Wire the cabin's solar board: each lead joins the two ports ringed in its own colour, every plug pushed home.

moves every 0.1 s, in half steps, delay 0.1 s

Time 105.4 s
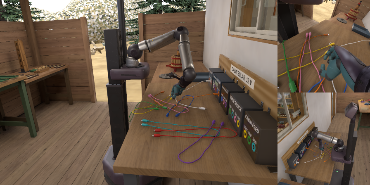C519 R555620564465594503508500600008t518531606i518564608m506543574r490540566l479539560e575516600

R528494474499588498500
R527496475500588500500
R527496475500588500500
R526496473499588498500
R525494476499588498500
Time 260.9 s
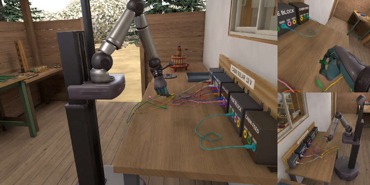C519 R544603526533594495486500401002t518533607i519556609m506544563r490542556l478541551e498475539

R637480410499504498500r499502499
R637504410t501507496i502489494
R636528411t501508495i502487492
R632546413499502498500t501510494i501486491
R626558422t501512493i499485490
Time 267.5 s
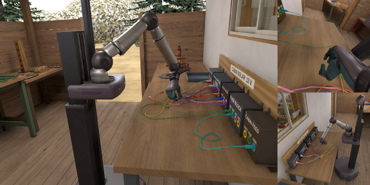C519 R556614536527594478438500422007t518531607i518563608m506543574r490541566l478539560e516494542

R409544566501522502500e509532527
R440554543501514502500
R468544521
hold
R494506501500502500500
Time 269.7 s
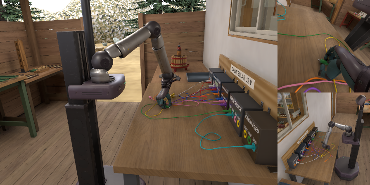C519 R543630545523594474427500432011t518528606i518565607m506543574r490541566l478539560e521506548

Rt499504501i501496501
hold
Rt499504500i500495500
Rt499503500i500495500
Ri500495500
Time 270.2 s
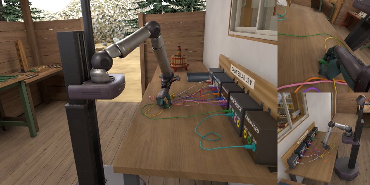C519 R542630545523594474427500432006t518532606i518562608m506543574r490541566l478539560e521506548

Rt499498500i500495500
Rt499496500i500495500
Rt500504498i501495497m500500499r500500499l500501499
R501504502502500499500t501511495i502490494m500500497r500500497l501500497
Rt502516493i503487492m500500497l501500497
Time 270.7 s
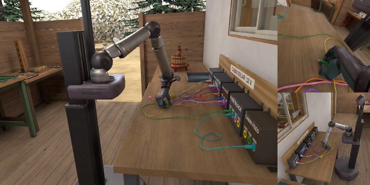C519 R542630545523594474427499432004t518531606i518558608m506543574r490541566l478539560e521506548

R498490501m500500497r500500497l501501497
R500466500i503487493m500500497r500500497l501501497
R500436493t501514494m500500497r500500497
R502410480500498500500t501510496i502490495m500500497r500500497l500500498
R509398457500494500500t500505498i501494498m500500497r500500497l500500498
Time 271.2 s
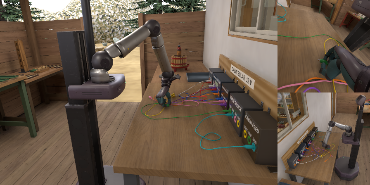C519 R543626545523594475427500432000t518535605i518558607m506543569r490540561l479540555e520503546

R519396428500490500500i501493497m500500497l500500498e459414448
R527398402500484500500m500500497r500501497l500501498
R533402380500482500500
R537406371500480500500m500501498l500501499
R538410365500480500500
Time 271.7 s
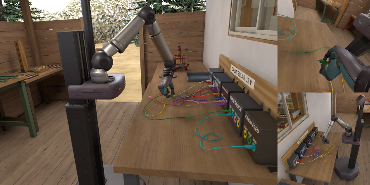C519 R547605530525594477432500426001t518534606i518558608m506543564r490541557l479541552e512485535

R539414362499478498500m500501499r499501499l500501499
R538422358499478498500
R540434352497476499500
R541450347498476501500e465472446
R543470343500476500500
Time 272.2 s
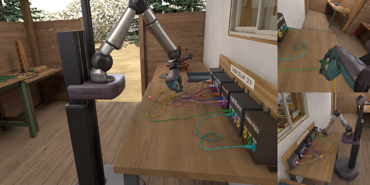C519 R555589502529594482445501417002t518534606i518558608m506545563r490542556l478542551e501473519

R545490342500476500500t501508496i502492495r500501499
R545510342499476498500t501509496i502490495
R544530345499476498500t501511495i502489494
R542548349499476498500t501512494i502488493
R541564351499476498500t502514493i503487492
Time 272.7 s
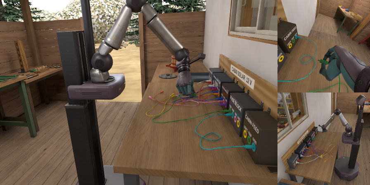C519 R565587470531594487460500409002t518534606i518557608m506545563r490543556l478542551e500473508

R540574357499478498500t502514492
R541580359499478498500i503486492e560570436
R542582365499478498500t502514493e558578433
R547580372499480498500e554584430
R549572396502484499500e547582434
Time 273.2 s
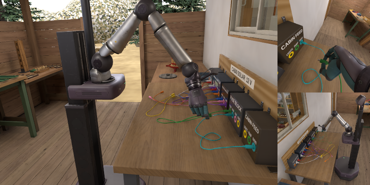C519 R574601440533594491475500403001t518535605i518557608m506545563r490543556l478542551e511484494

R552560424502490499500e538576447
R546542456501494497500e528558465
R533524480
R515510493499498498500
Rt501510495i502490494
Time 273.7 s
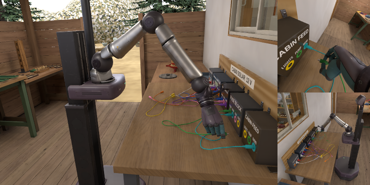C519 R583613425533594495483501401001t518535606i518557608m506545563r490543556l478542551e518498484

Rt500505498i501494497m500501499
hold
hold
Rt501506497
hold
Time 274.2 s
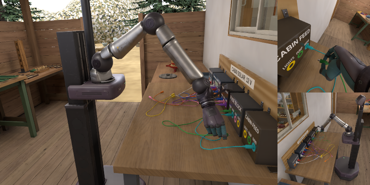C519 R584613425534594495483500401002t518534606i518558608m506546562r490543556l478542551e518499484

hold
hold
R522500498500504500500
R545500494500506500500
R568504489499510498500
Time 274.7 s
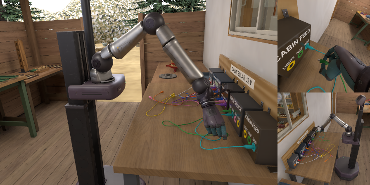C519 R585613425534594494483500401002t518534606i518558608m506546562r490543556l478542551e519499484

R576508487499512498500
R570518488
R553526491
R534524494t501507497i502493496m500500501
R521514497t500506497i501493496
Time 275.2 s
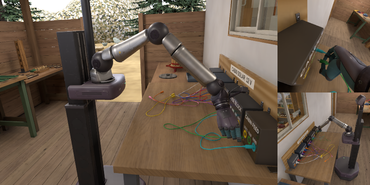C519 R599616422534594492477500403002t518534606i518558608m506546562r490543556l478542551e523511480

R518504499
R515500498
R512498500
hold
Rt502507497i502492496
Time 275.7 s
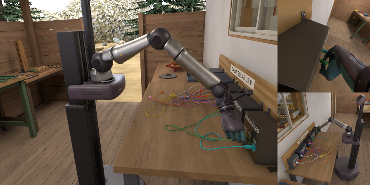C519 R603618421534594492476500403002t517534606i518558608m506546563r490543556l478542551e525515479

Rt502509496i502490494
Rt502511495i502489493
Rt502512495i502488493
R507498503t503519489i504482488m500499500r500500501l500500501
R512496504t505525484i506477483
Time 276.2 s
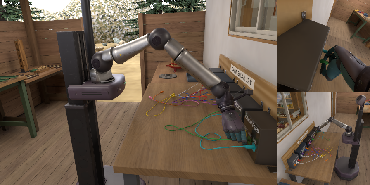C519 R603618421534594492476500403002t517535605i518558607m506546563r490543556l478542551e525516479

R520496506i506477482
R526494508t505525484i506476482r500501499l501500500
R530494510
R531494512
R529494513
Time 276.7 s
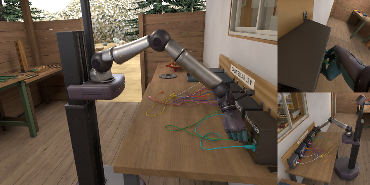C519 R604618421533594491476500403000t515537605i518558607m506545563r490543556l478542551e525518478

hold
hold
hold
R508496505t503513493i503485492
R500500500t500499500i500499500
R497500499500498500500t500498500i500501500
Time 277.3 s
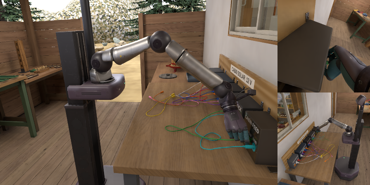C519 R605618422534594491475500403000t515537605i518559607m506545563r490543556l478542551e526519478

Rt501496500i500502499
Rt501497500i500501499
R495496503t500498500
R483478506e493474509
R469460514500498500500e486446515
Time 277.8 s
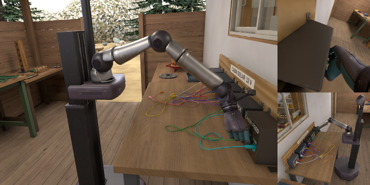C519 R606618422534594492476500403006t515533605i518562607m506545563r490543556l478542551e526518478

R456452547500492500500e478418534
R447458586500484500500m500500501r500500501e478406553
R444476625500478500500t501499501i500501500m500499505r500498503l500498503e481410572
R447490649500472500500t502499501m500498507r500499503l500499503e484422586
R450500661500470500500t502498501m500499507r500498506l501498505e487436594
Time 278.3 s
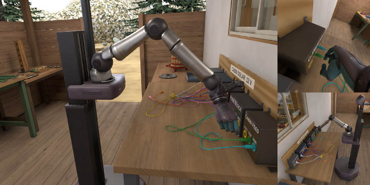C519 R598611433534594494484500401005t515533605i518562607m506544565r490543557l478542552e522502486

R451504663501468502500m500500506r500499503l500499503e487446599
R452504664501470502500l500500503
R451504663501470502500r500500502l500500502
R452504664500470500500m500500501
R452504664500468500500r500500502l500500501
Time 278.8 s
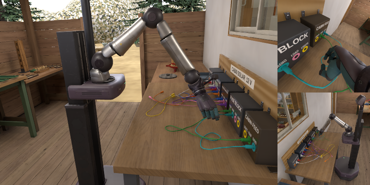C519 R588612467535594501505500400007t517531606i518563607m506543573r490541562l478540557e519491507

R452504664500468500500r500500502l500500501
R451504663501468502500
R451504663501468502500r500500502
R451504663501468502500l501499501
R454504663502468499500
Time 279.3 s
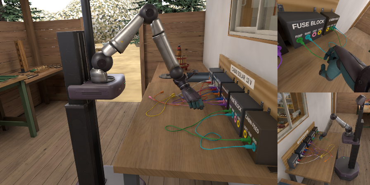C519 R579613502533594509527500404007t517531606i518563607m506543574r490541565l478540559e514486523

R454504663502468499500
R452504664500468500500
R454504663500468500500
R452504662500468500500
R452504662500468500500e479508566
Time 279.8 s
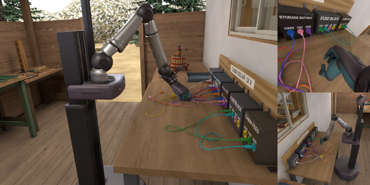C519 R570614536530594516549500413007t517531606i518563607m506543574r490541566l479539560e510484536

R452504664501468502500e477512567
R451504663501470502500
R455512658500470500500
R458522647502472499500
R466540611502478499500
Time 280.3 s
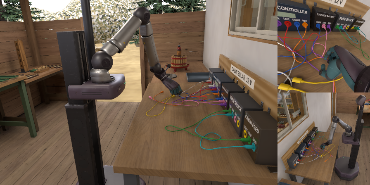C519 R561615570525594522567500425007t517531606i518563607m506543574r490541566l479539560e506487549

R477550574502484499500
R487540536
hold
R497506502
hold
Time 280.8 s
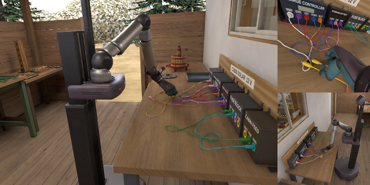C519 R556623586523594525574500433007t517531606i518563607m506543574r490541566l479539560e507495558

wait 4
R498498497
hold
hold
hold
R508502509500498500500t501497500i500502500
R520508521500494500500
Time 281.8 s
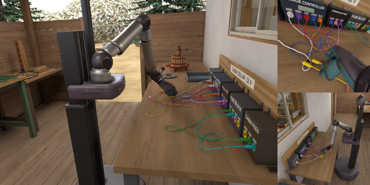C519 R556623586523594525574500433007t517531606i518563607m506543574r490541566l479539560e507495558

R525518527500492500500
R522524524
R512526516500496500500
R503524510
R498516504
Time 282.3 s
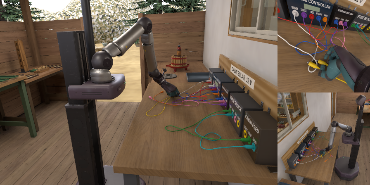C519 R560628591522594526577500436011t518528606i518565607m506543574r490541566l479539560e510500560

hold
hold
R499500498
Rt499500501
hold
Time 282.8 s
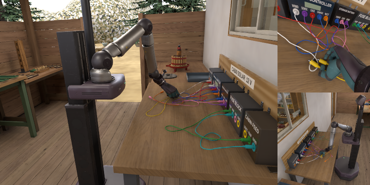C519 R560629591522594526577500436011t518528606i518565607m506543574r490541566l479539560e510501561

hold
hold
Rt500501500
Rt500505500i500496500
hold
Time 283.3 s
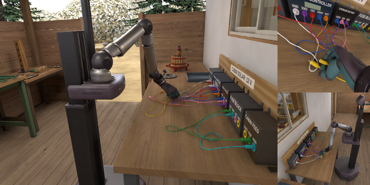C519 R561629591522594526577500436010t517529606i518565607m506543574r490541566l479539560e510502561

Rt500504500i500495500
Ri500495500
Rt500502500i501495500
Rt500502500i501495500
Rt500502498i501496498r500500499l500500499
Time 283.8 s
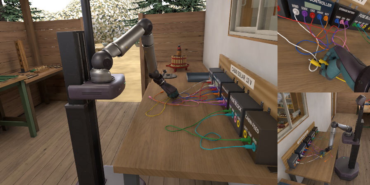C519 R561629591522594526577500436002t518533607i518558608m506543574r490541566l479539560e510502561

Rt501509495i502490495m500500498r500500497l500500498
Rt502515492i503486491m500500497l501500497
Rt502516492i503485491m500500497r500500497
R495492496i503485491m500500497r500500497l501501497
R491472489t501513494i503487493m500500497r500500497
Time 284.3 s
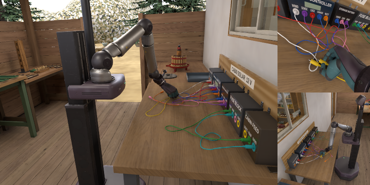C519 R561629591522594526577500436001t518534606i518557608m506543571r490541563l479539557e510502561

R487448482t501509496i502491495m500500497r500500497l500500498
R489422478t500508497i501492496m500500497r500500497l500500498
R497406467500504500500t500508496m500500497l500500498
R506398440500512500500m500500497r500501497l500501498
R514400407500522500500i502492495m500500497
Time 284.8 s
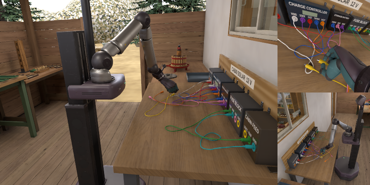C519 R559617587522594526576500436001t518534607i518557609m507543566r490540559l479540553e507492556

R521402380500528500500
R525406363500532500500m500501499r499501499l500501499
R526408356500534500500t501509496i502491495m500502499
R526412354500536500500t501510495i501490494r499501499l500501499
R526418349500536500500i501490494r500501499e455448429
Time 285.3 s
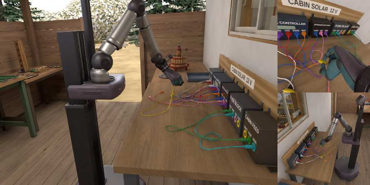C519 R564597562527594521562500421002t518534607i520557609m507545563r490542556l478541551e499476539

R528428345500538500500t501511494i501489493e459458436
R530444340500538500500e470472443
R531462334500540500500e486484450
R530482333500540500500
R530500333500540500500
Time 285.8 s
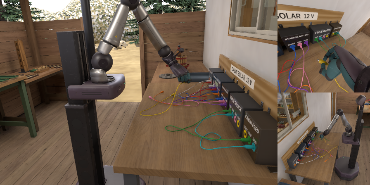C519 R571585529532594513538500408002t518534606i518557609m507545563r490543556l478542551e492468525

R531522334498540501500
R530542337498540501500
R531558342500538500500
R528570345499536498500
R528576348499536498500t502513493i503487492
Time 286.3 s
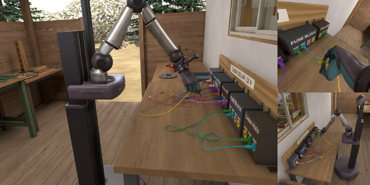C519 R577592495533594504511501401002t518534606i518557609m507545563r490543556l478542551e500472517

R528580352499534498500t502515492i503486491e581574460
R533580357500534500500t502516491i504485490e578582455
R538576372500530500500e572584452
R546564405500522500500
R546548437499514498500
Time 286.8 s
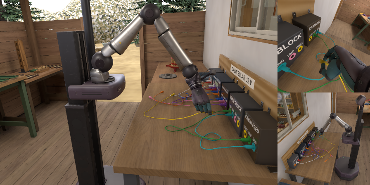C519 R585608466533594496487500401002t518534606i518557609m507545563r490543556l478542551e516487508

R533528469
R517512485
hold
hold
hold
hold
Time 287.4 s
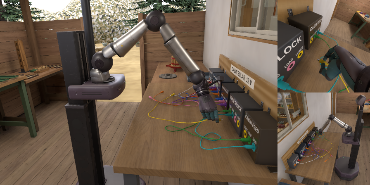C519 R590613460534594494483500401002t518534606i518557609m507545563r490543556l478542551e522496504

hold
R498500501
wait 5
R519498496501498502500
R541498491501496502500
R564500487500494504500
R574504483500494504500
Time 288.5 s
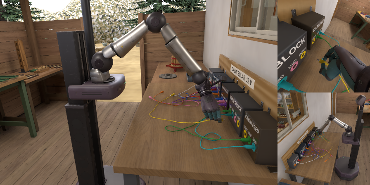C519 R594613460533594495484500401002t518534606i518557609m507545563r490543556l478542551e523497503

R567516488
R552524490500496500500
R534522494
R520512495
R517504497
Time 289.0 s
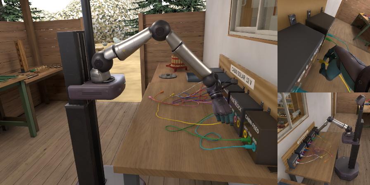C519 R606617457531595496487500401002t518534606i518557609m507545563r490543556l478542551e527507498

R515500498500500500500
R511500498
hold
Rt501514492i503486491
Rt501516491i503484490
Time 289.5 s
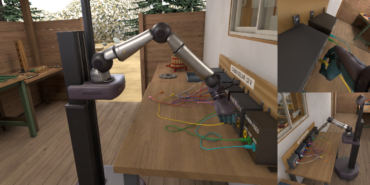C519 R608617457531595496487500401002t518534606i518557609m507545563r490543556l478542551e528509497

hold
hold
hold
R507496503t502518489i503481487
R512496504t504525482i505475479
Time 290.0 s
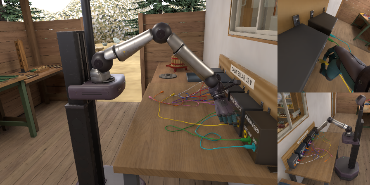C519 R608617456531595496487500401001t517535606i519557609m507545563r490543556l478542551e528510497

R520494506t504526481
R523494507t504527481i506474478
R524494509t505526481
R520496509
R518496510
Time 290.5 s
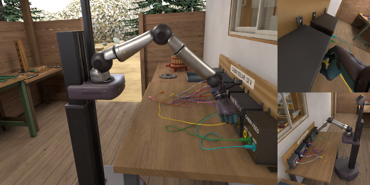C519 R610617457531595495486500401001t517536606i518558609m507545563r490543556l478542551e529511497

hold
hold
R507498503t504520487i505478485
R497500499t501507496i501491496
R497500499t500499500i500501500
Rt500497500i500503500
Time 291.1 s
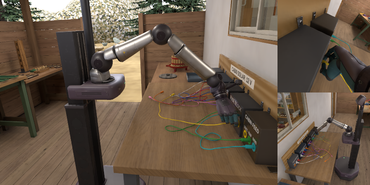C519 R610617457531595496487500401001t516536606i518558609m507545563r490543556l478542551e529511497

Rt500495500i499505500
R496498500t501494501i500505499m500499505r500500503l500498504
R483490503t501497501m500498507r500499504l500499503
R470480504499502498500i500501499m500498507r500498507l501498506e490470515
R456472505501504497500t500501500i500499500m500500506r500499504l501499504
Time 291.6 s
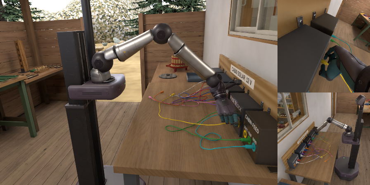C519 R609617457532595496487500401009t517530607i518565608m507543568r490542559l478540554e529510497

R450468507500506496500m500500505r500501504l500500503
R450468507501506497500i500499500r500500502l500500502
R457472507499506498500r500500502
R470480504
Rr500499501l501500501
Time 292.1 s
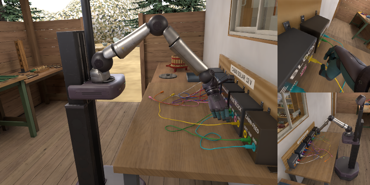C519 R600611458533594494484500401007t517531607i518564608m507543574r490541564l478539559e525501500

R491496501r500499501
hold
Rr500500501
R497498499
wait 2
R483500522502494499500t501497500i500502500
R467500550502486499500
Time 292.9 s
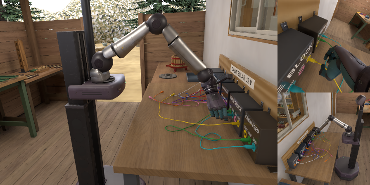C519 R599610459533594494483500401007t517531607i518564608m507543574r490540566l479539559e524499501

R444502590499478498500t500498500
R427504616499470498500e473452579
R415506635500466500500e467450592
R411506642500464500500
R407506644501462502500
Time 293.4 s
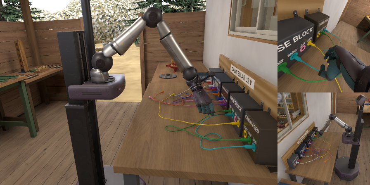C519 R587611480535594500501500400011t517529606i518566608m507543574r490540566l479539559e519491512

R407506644501462502500
R407506644501462502500
R410506645500462500500
R410506645500462500500
R410506645502462499500
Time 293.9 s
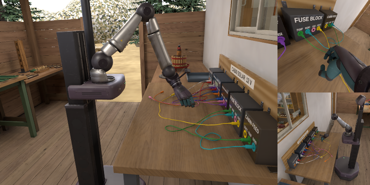C519 R569613511533594509528500404011t517529607i518566608m507543574r490540566l479539559e511483529

R408506646502462499500
R409504643500462500500
R410504645500462500500
R410506645501462502500
R412506644501462502500
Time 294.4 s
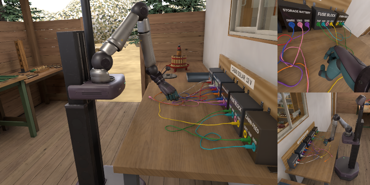C519 R551614542529594518553499415011t517528607i518566608m507543574r490540566l479539559e504481542

R413506639501464502500
R424504618502468499500
R439504593502476499500
R461502556500484500500
R482500527
